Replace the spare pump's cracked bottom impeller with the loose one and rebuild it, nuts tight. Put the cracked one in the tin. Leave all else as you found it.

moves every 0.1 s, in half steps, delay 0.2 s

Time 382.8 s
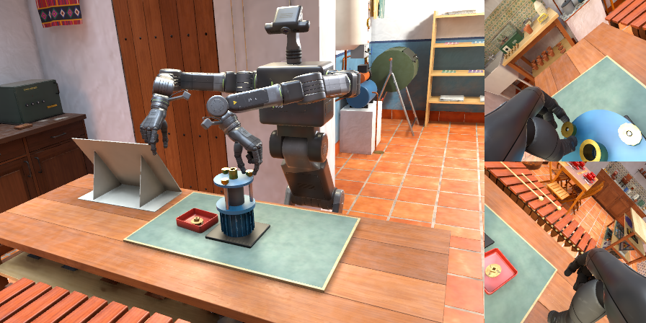C520 R418601588500600500467500406040t515509625i515584626m506543574r490540566l478539559e417555690 L496612545500600500411500546010t515471624i515435625m506457574r490460566l479461559e550556574

L505498502500616500500t499496499i501505499m500500497r500500497
L505498502500618500500t498495499i501506499m500500497l500500498
L504498500500618500500t498494498i501507498m500500497r500500497l500499498
L503498501500616500500t498492498i501508498m500500497l500499498
L503498501501616502500t499491498m500500497r500499497l500499498e604504480
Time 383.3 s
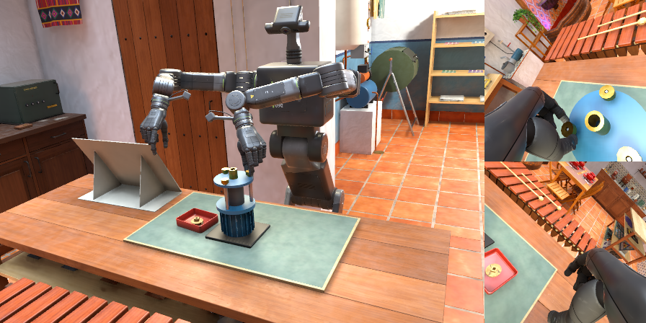C520 R418601588500600500467500406040t515509625i515584626m506543574r490540566l478539559e417555690 L496612545500600500476500597009t516470624i515436625m507456569r490460561l479461555e568549566

L504498500501612502500t499490497i502509497m500500497l500499498
L504496500501604502500m500499498r500499498
L504496498501588502500t499493498i501507498
L502496499499552503500t500499500i500502500m500500501r500500501l500500501e528512497
L502496499499508503500t500501500i499500500l500501501
